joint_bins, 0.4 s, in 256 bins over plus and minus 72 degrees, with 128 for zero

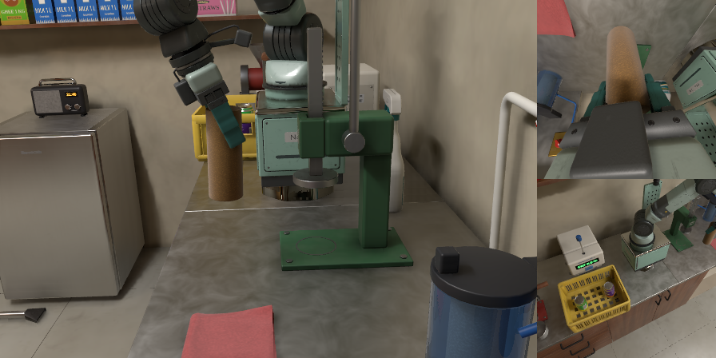R joints -57 37 12 95 12 63 45, 133 415 1137, -37 -10 -92, 27 -96 0, 63. Camera 66 1238 1338, 1 -94 -33, -100 1 -4

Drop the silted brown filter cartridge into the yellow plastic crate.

142 105 124 154 132 123 124 149
